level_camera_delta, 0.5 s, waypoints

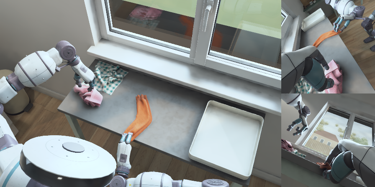R -128 1307 693, 14 45 88, 18 -89 42, 14, tips 21 37 153, 30 70 155, 6 72 155. L -361 1183 953, -23 97 7, -93 -24 29, 19, tips 21 -31 153, 23 -86 154, 9 -54 93. Base. Camera 1315, -3 80 60, 100 4 0

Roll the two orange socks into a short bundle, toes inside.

R499496498500500500494t500501500i500491500m500500500 L500500500t500500499i500500500m499500500
